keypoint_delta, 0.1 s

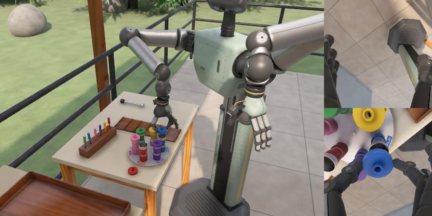R 10 817 1201, -1 100 0, 86 1 51, 46, tips 0 -33 145, 23 78 145, 0 30 146, -23 78 144. L 289 537 769, 0 100 0, -50 0 86, 126, tips 0 76 145, 23 -74 147, 0 -74 147, -23 -74 147. Base. Camera 974, 1 50 87, 100 -1 0

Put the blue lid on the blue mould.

R501502500513499508488499493t500507499i500500500m500491498r500500500 L500500500500500500500500500 B500500500
